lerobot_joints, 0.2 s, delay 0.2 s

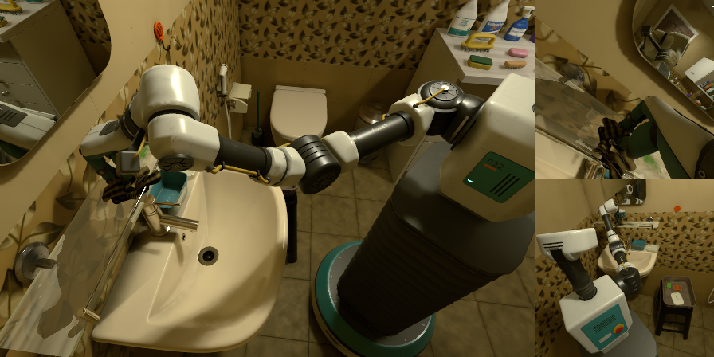R joints 82 19 53 -21 -91 27, 647 -509 1160, 11 -14 -98, 60 -78 17, 0, tips 16 34 123, 24 46 124, 6 44 124, -10 43 56, -22 42 51. Torso joints 289. Base. Camera 698 -92 1566, -47 -43 -77, -70 72 3
{"j1.pos": 82.1, "j2.pos": 19.2, "j3.pos": 53.4, "j4.pos": -20.8, "j5.pos": -90.7, "j6.pos": 27.1, "grip.pos": 0, "thumb_x.pos": 16.3, "thumb_y.pos": 34.3, "thumb_z.pos": 123.5, "index_x.pos": 24.3, "index_y.pos": 46.0, "index_z.pos": 124.3, "middle_x.pos": 5.8, "middle_y.pos": 43.9, "middle_z.pos": 123.9, "ring_x.pos": -10.0, "ring_y.pos": 42.9, "ring_z.pos": 55.8, "little_x.pos": -22.0, "little_y.pos": 42.1, "little_z.pos": 50.7, "t1.pos": 288.6, "forward.pos": 0.0, "left.pos": 0.0, "turn_left.pos": 0.0}

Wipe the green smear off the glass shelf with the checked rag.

{"j1.pos": 75.9, "j2.pos": 25.6, "j3.pos": 64.1, "j4.pos": -14.2, "j5.pos": -95.0, "j6.pos": 24.3, "grip.pos": 0, "thumb_x.pos": 20.0, "thumb_y.pos": 68.3, "thumb_z.pos": 106.6, "index_x.pos": 16.8, "index_y.pos": 30.1, "index_z.pos": 116.0, "middle_x.pos": 4.0, "middle_y.pos": 30.6, "middle_z.pos": 114.5, "ring_x.pos": -10.1, "ring_y.pos": 43.2, "ring_z.pos": 56.4, "little_x.pos": -21.4, "little_y.pos": 41.6, "little_z.pos": 51.1, "t1.pos": 288.5, "forward.pos": 0.1, "left.pos": 0.1, "turn_left.pos": 0.0}
